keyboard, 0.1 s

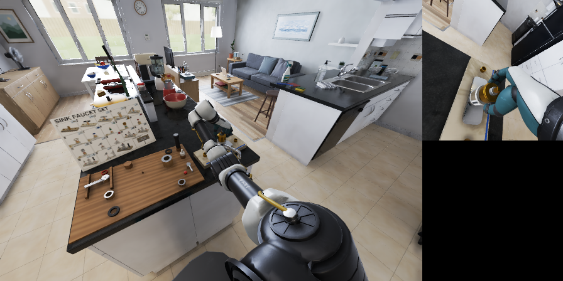R 64 495 658, 0 100 0, 94 0 34, 52, tips 12 12 124, 26 78 126, 7 79 126, -10 43 56, -22 41 51. Base. Head -42 38. Camera 624, 0 63 78, 100 0 0

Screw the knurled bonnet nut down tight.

> z12 thumb 0 1 0 index -1 -1 0 middle 0 -3 0 ring 1 -2 1 little 1 -2 1
